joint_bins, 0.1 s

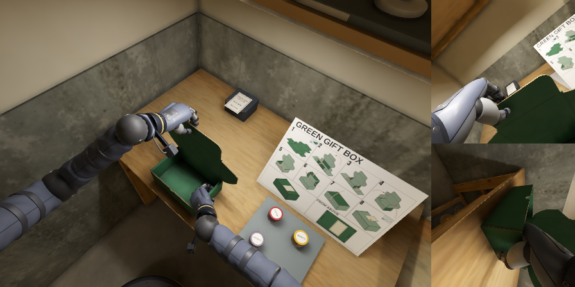R joints 58 39 -94 107 10 -46 11, 540 -85 876, 62 -25 -75, 30 95 -7, 4, tips 14 38 123, 20 57 124, 4 57 125, -13 57 121, -27 59 109. L joints 50 14 -38 103 17 -79 29, 637 30 1127, 37 -11 -92, -88 27 -38, 7, tips 15 -36 124, 21 -58 125, 4 -59 125, -13 -58 122, -28 -61 109. Torso joints 773. Base. Camera 242 -206 1714, 53 20 -83, 40 -92 3

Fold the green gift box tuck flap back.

128 128 128 128 128 128 128 0 128 128 128 128 128 128 128 128 128 128 128 128 128 128 128 128 128 128 128 128 128 128 0 129 121 125 127 132 126 128 131 127 128 128 128 128 128 128 128 128 128 128
